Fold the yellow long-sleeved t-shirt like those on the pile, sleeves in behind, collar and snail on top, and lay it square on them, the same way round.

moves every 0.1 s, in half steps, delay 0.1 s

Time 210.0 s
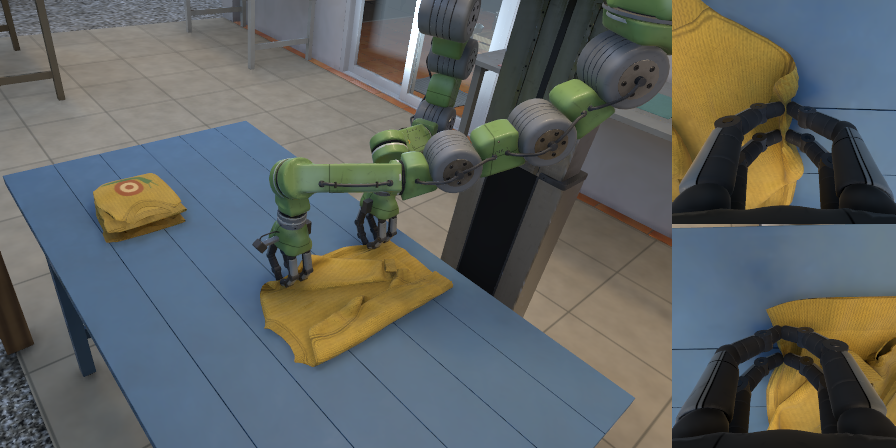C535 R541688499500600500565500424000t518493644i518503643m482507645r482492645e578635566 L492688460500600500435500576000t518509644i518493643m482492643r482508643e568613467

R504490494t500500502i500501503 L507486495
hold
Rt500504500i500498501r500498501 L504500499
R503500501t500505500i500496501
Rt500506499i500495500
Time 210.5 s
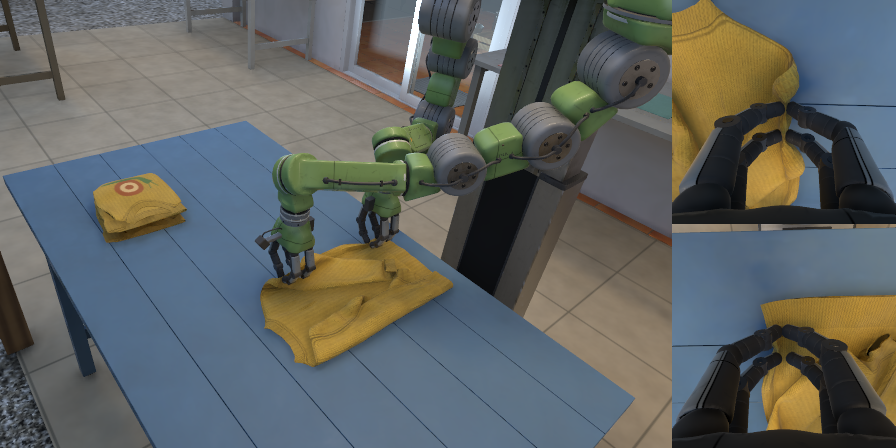C535 R542686498501600500565500424000t518492647i518505647m482510646r482489646e578634565 L492685459500600501435499576000t518509644i518493643m482492643r482508643e569613467

R502498499t500507499
Rt500509496i500488494m500491497r500509497
Rt500514493i500480489m500483492r500518492
R501500502t500507495i500488492m500491495r500510495
Rt500493498i500505497m500507500r500493500
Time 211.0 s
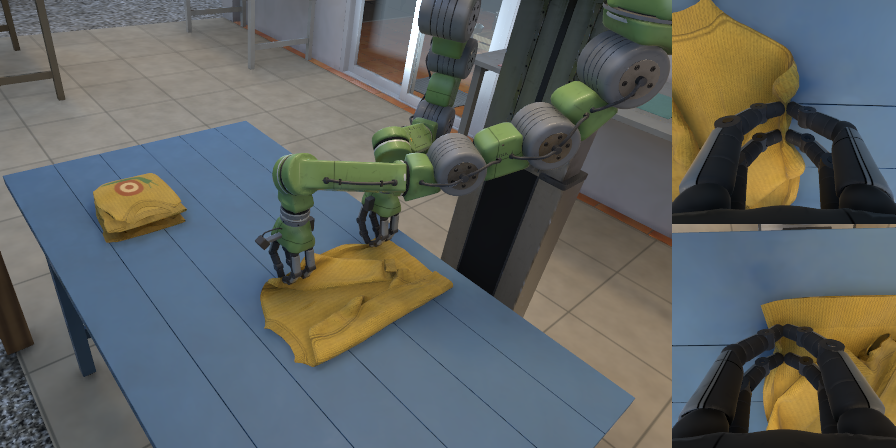C535 R541686498501600500565500424000t518494648i518505648m482505645r482494645e578634565 L492685459500600500435500576000t518509644i518493643m482492643r482508643e569613467

R499500503t500484499i500517499m500517502r500484502
R499500503t500484500i500518500m500517502r500484502
R500500504
R498502505
R497502503499500503500
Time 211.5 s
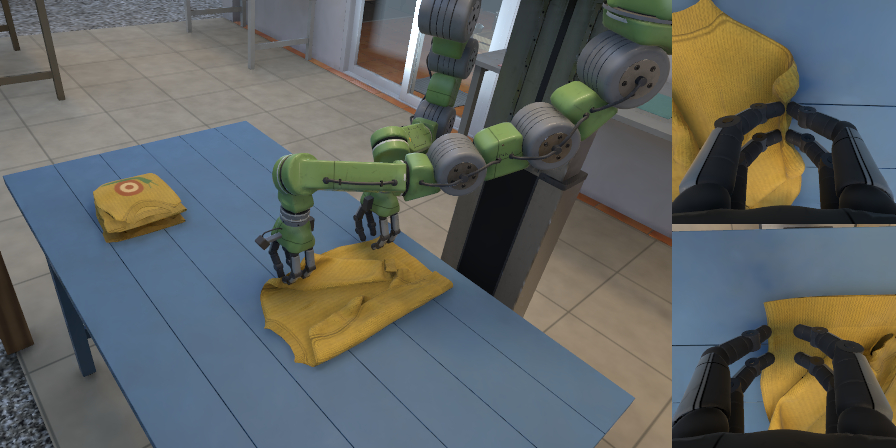C535 R541686499501600500565500424028t518477647i518521646m482522646r482478647e578634566 L492685459500600500435500576000t518509644i518493643m482492643r482508643e569613467

Rr500499500
R503502501
R501506502500500500500
R501508502
R500510500
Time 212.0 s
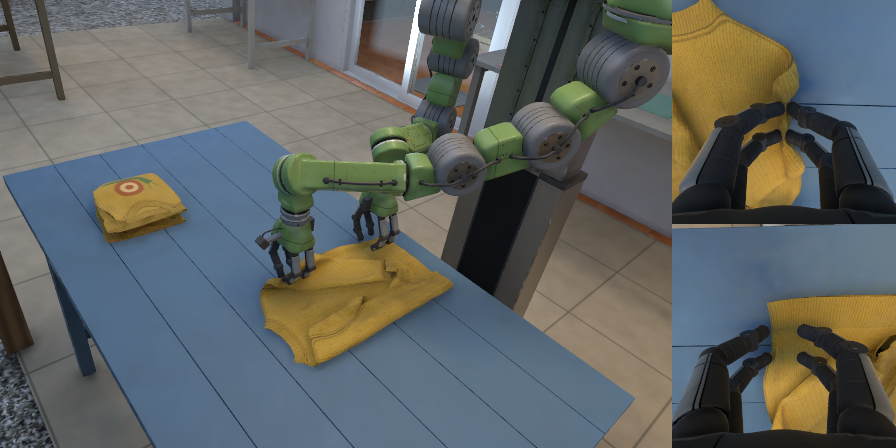C535 R540687500500600500565500424030t518477647i518523646m482523646r482477647e579635566 L492685459500600500435500576000t518509644i518493643m482492643r482508643e569613467

R500510500
R503508501
hold
hold
hold
